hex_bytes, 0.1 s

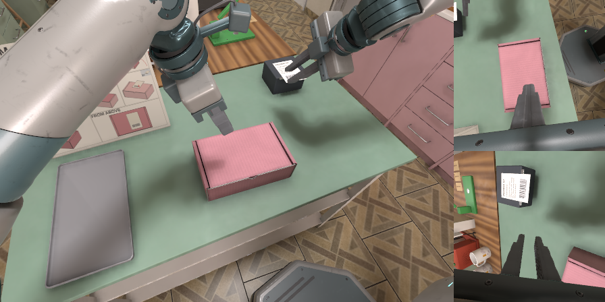R 179 371 519, -31 82 49, 21 56 -80, 21. L -1 332 292, 32 94 13, 31 3 -95, 0. Base. Camera 552, 0 82 58, 100 0 0

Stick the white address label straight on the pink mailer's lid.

8C275981E8CC8537DBCDF800800800800800800FFF800800800
